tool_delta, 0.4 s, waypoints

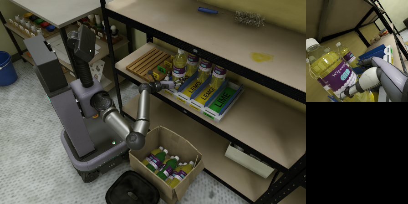R 129 808 941, 53 0 85, 85 0 -53, 80, tips 13 -7 104, 18 86 105, 3 85 105, -11 86 102. Base. Camera 1521, 0 74 67, 100 0 0

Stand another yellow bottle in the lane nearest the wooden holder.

R500493543501500500501t500496499i500503499m500504500r500504500 B500500500
